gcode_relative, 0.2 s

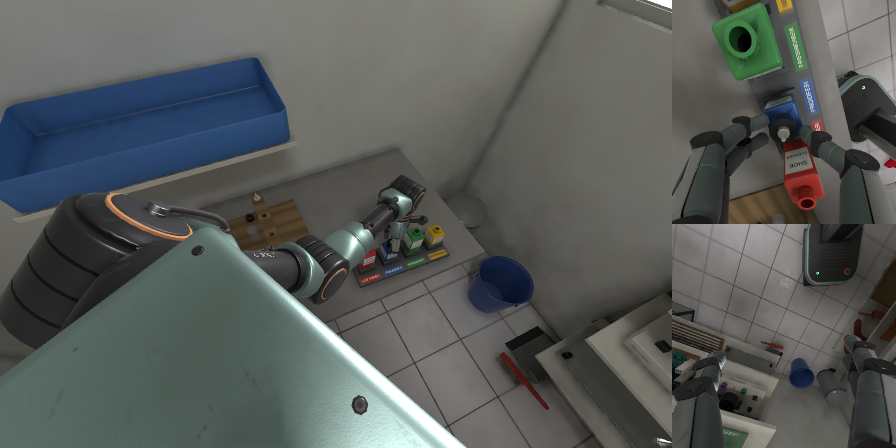R 375 -404 368, 0 0 -100, 0 100 0, 126, tips 0 -75 146, 12 74 147, -12 74 147. L 569 208 117, 0 1 -100, -78 -62 0, 33, tips 0 26 145, 12 -24 146, -12 -25 147. Base. Head 40 55. Camera 109 45 875, 44 37 -82, 64 -77 0

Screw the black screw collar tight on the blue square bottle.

T2 G91 G1 X0.6 Y-0.1 Z0.1 A-0.2 B0.0 C24.1 S33.1
